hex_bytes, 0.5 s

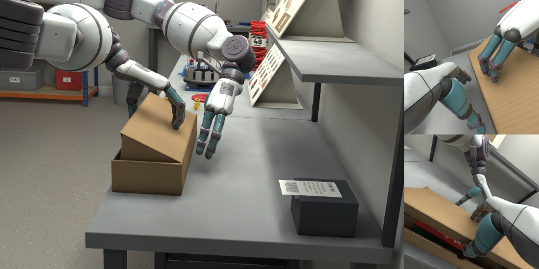R -108 375 1330, 10 99 -1, 99 -10 -7, 77, tips 22 14 153, 30 110 155, 5 114 154. L 21 420 1332, -29 96 2, 1 -1 100, 119, tips 21 14 152, 30 -129 154, 6 -130 154. Base. Camera 1221, 1 29 96, 100 -4 0

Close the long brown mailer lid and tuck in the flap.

80D7EE8147677F98016DB7FA78C80B8008627FD7FD829809800800800800800800000800800800800800800800800800800800800
